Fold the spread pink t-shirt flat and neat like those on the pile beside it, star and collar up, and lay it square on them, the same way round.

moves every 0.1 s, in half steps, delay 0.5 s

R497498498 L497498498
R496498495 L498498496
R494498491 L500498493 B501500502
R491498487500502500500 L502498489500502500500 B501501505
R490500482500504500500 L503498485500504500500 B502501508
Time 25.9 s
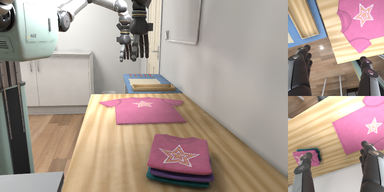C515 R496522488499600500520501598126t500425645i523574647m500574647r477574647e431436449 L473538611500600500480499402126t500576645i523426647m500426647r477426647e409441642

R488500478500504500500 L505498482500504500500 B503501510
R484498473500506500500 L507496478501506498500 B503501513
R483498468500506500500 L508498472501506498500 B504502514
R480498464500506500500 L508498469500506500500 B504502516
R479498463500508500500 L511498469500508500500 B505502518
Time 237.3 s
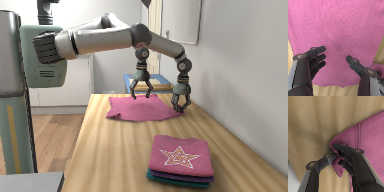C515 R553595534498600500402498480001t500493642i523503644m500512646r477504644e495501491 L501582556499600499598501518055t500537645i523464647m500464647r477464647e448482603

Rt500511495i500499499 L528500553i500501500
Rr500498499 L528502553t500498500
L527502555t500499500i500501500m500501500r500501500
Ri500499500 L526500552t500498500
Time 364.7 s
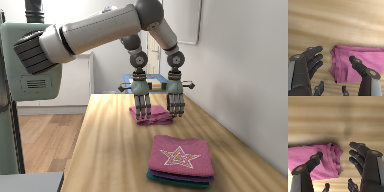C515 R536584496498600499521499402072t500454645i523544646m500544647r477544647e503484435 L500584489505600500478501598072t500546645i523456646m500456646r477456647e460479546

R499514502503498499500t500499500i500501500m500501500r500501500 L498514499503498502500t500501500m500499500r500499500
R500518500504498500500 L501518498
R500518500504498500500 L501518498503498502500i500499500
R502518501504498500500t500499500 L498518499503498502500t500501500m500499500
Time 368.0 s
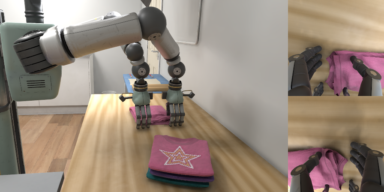C515 R537595497498600505524505403076t500452645i523546647m500546647r477546647e506491433 L501594488502600505476495597075t500548645i523454647m500454646r477454646e464486540

Li500497501
L499506502502500501500
L499506502502500504500
L499504502501500506500
Rt500498500
Ri500501500 L497506501i500497500
hold
R497504501t500501500i500501500m500499500 Lt500500501i500499500m500501500
Rt500505500i500498500m500497500r500498500 L496506502t500496500i500501500m500502500r500502500
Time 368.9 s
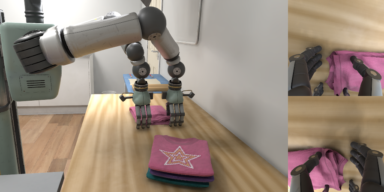C515 R537595497498600505524505403077t500452645i523546647m500547647r477546647e506491433 L501594488500600505477495597076t500548645i523454647m500454646r477454646e464486539

R496504502t500509500i500496500m500495500r500495500 L497506505t500492500i500503500m500504500r500504500
R495504504t500514499i500492500m500493500r500492500 L496504507t500486499i500506500m500507500r500507500
R496504507t500513499m500493500r500493500 L496504507t500488499i500508500r500507500
Rt500514498i500489499m500491499r500491499 L496504507t500485498i500511499m500509499r500509499
R495504504t500498501i500497500m500498500r500498500 Lt500492499i500509500m500506500r500506500
R495504504t500494501i500499500r500501500 L497504505t500505500i500502500m500499500r500499500
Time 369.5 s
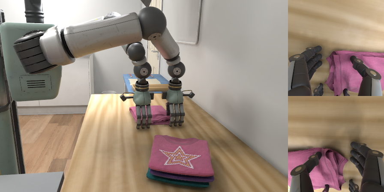C515 R537595498498600505524505403072t500454645i523546646m500544646r477545647e506491433 L501594488499600505477495597072t500546645i523454647m500456646r477456646e464486540

R495504504t500494502i500499501m500500501r500500501 L497504505t500506502i500501501m500498501r500499501
R495506504i500498501 Lt500507502i500501501
R494506506t500500501i500497500m500498500r500497500 L496506507t500502501m500500501
R494506506t500505500i500498500r500498500 L496506507t500495500i500502500m500502500r500502500
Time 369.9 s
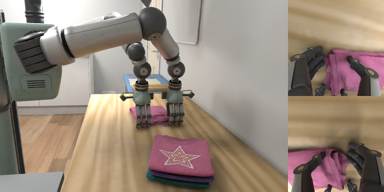C515 R537595499497600505524506403053t500466644i523538646m500537646r477537646e506492434 L500595490499600506476494597053t500535644i523461646m500464646r477464646e464486540

R496506507t500511498i500495499m500495499r500495499 L495506508t500489498i500505499m500505499r500505499
R496506507t500516497i500492499m500491499r500492499 L496506509t500485497i500508499m500508499r500507499
R495504504t500516497i500491499m500491499r500491499 Lt500484497i500509499m500509499r500508499
R496504502t500513497i500492499m500492499r500492499 L498504503t500486497i500508499m500508499r500508499
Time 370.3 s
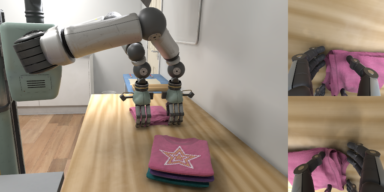C515 R537595499498600505524506403057t500462645i523538647m500537647r477537647e506492434 L500594490499600506477494597057t500538645i523463647m500463647r477464647e464486541

Rt500510498i500493499m500493499r500493499 L496504502t500489498i500507499m500508499r500508499
R497504501t500504500i500496500m500496500r500495500 L496504502t500495500i500505500
R496504502t500501501 L495504504t500498501m500503500r500503500
R496506502t500499502i500499501m500499501 L495504504t500501502
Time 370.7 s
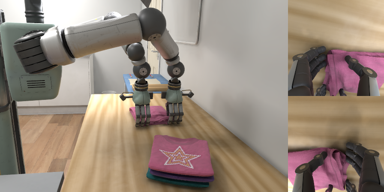C515 R536595501497600506524506403041t500472643i523531646m500531646r477531646e506492435 L500595491499600506476494597043t500529643i523468646m500468646r477469646e463486542

R496506502t500498502 L497506505m500501501
R496506502t500496502i500500501m500500501r500500501 Lt500504502i500500501m500500501r500500501
R495506504t500494503i500499501r500499501 L497506505t500507503
R496506507t500498501i500500501 L496506507t500502502
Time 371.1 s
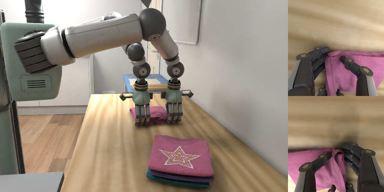C515 R536595501497600506524506403025t500481642i523524645m500523645r477524646e506492436 L500595492499600506476494597025t500519642i523476645m500476645r477476645e463486542

Rt500503500i500497499m500497499r500497499 L495506508t500497501i500502500m500502500r500502500
R494506506t500508498i500495498m500494498r500494498 Lt500492498i500505499m500505499r500505499
R494506506t500510497i500493498m500493498r500493498 L496506507t500490497i500507498m500508498r500507498
R495506504t500509498m500494499r500494499 L496504507t500491497i500507498m500508498r500507498
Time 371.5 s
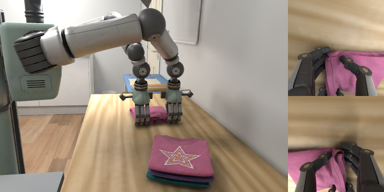C515 R536595502497600506524506403025t500480643i523524646m500524646r477524647e506492436 L500595492499600506477494597025t500519643i523476646m500476646r477476646e463486543

R496504502t500507498i500496499m500495499r500495499 Li500505499r500506499
R496504502t500506499i500496500m500495500r500495499 L496504502t500494499i500504500m500506499
R496506502t500505499r500495499 L495506504m500506499r500504499
R496506502t500505499i500497500m500496499r500495499 Lt500495499i500502500m500506499r500504499
